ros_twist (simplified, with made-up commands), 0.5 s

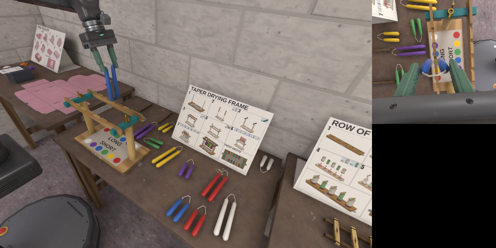R 491 -217 395, -1 -30 -96, -100 1 0, 47. Base. Camera 82 -803 649, 69 39 -61, 54 -84 8

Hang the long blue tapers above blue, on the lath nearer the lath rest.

twist: {linear: {x: 0.000, y: 0.004, z: -0.066}, angular: {x: -0.08, y: 0.01, z: 0.00}}
gripper: {position: 0.045}
cmd_vel: {linear: {x: 0.000, y: 0.000}, angular: {z: 0.000}}
